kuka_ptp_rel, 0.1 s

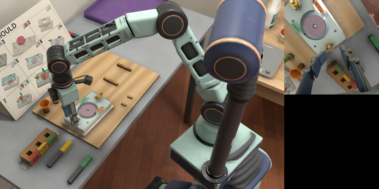R joints -19 29 36 89 -18 68 -20, 401 361 91, 1 0 -100, -98 21 -1, 48. Torso joints 234. Base. Camera -339 754 1124, 46 -47 -75, -71 -71 1

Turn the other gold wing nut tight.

PTP_REL {A1 2.38, A2 -0.01, A3 2.59, A4 1.09, A5 -0.98, A6 -0.17, A7 -11.33}
GRIP(28.5)
